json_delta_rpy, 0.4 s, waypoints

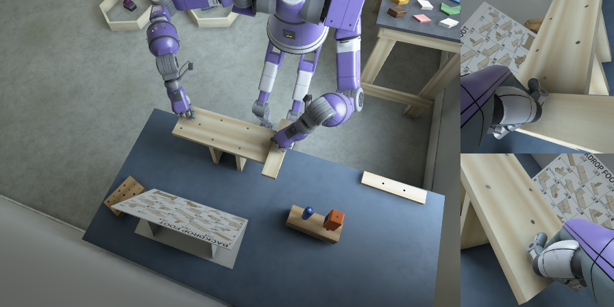R 502 -281 163, 0 -1 -100, 82 58 -1, 0, tips 39 81 86, 21 44 64, 6 40 63, -10 38 59. L 515 129 184, -1 1 -100, -66 75 1, 0, tips 40 -82 86, 21 -43 64, 5 -40 64, -10 -37 59. Base. Camera 1007 196 1194, -36 -22 -91, -37 93 -8

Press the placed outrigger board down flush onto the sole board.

{"right": {"position": {"x": 0.0, "y": -0.1, "z": -2.9}, "thumb": {"thumb_x": -1.6, "thumb_y": 1.8, "thumb_z": -2.4}, "index": {"index_x": 0.2, "index_y": -1.6, "index_z": 0.1}, "middle": {"middle_x": -0.1, "middle_y": 0.4, "middle_z": -0.6}, "ring": {"ring_x": 0.0, "ring_y": 0.0, "ring_z": -0.1}}, "left": {"position": {"x": 43.8, "y": 0.2, "z": -6.3}, "rotation": {"roll": 0.0, "pitch": -0.3, "yaw": 0.1}, "thumb": {"thumb_x": -0.5, "thumb_y": -1.3, "thumb_z": -0.8}, "index": {"index_x": 0.4, "index_y": 1.8, "index_z": 0.0}, "middle": {"middle_x": 0.0, "middle_y": -0.9, "middle_z": 0.4}, "ring": {"ring_x": 0.0, "ring_y": 0.0, "ring_z": -0.1}}}
